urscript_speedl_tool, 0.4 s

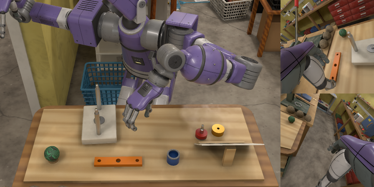R -480 674 1148, 0 100 0, -33 0 -94, 96, tips 15 -12 123, 21 106 124, 4 106 125, -13 107 122. L -4 787 786, 0 100 0, 80 0 60, 49, tips 15 -16 124, 21 -80 125, 4 -80 125, -12 -82 122. Base. Camera 1827, 0 66 75, 100 0 0

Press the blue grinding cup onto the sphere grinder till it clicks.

speedl(in_tool([0.000, 0.000, 0.000, 0.00, 0.00, 0.00]), a=5) # right
rq_move(0) # right
set_thumb([0.000, 0.000, 0.000]) # right
set_index([0.000, 0.000, 0.000]) # right
set_middle([0.000, 0.000, 0.000]) # right
set_ring([0.000, 0.000, 0.000]) # right
speedl(in_tool([-0.161, 0.094, 0.121, 0.00, 0.01, 0.56]), a=5) # left
rq_move(111) # left
set_thumb([0.000, 0.000, 0.000]) # left
set_index([0.000, 0.000, 0.000]) # left
set_middle([0.000, 0.000, 0.000]) # left
set_ring([0.000, 0.000, 0.000]) # left
set_base([0.000, 0.000, 0.000])
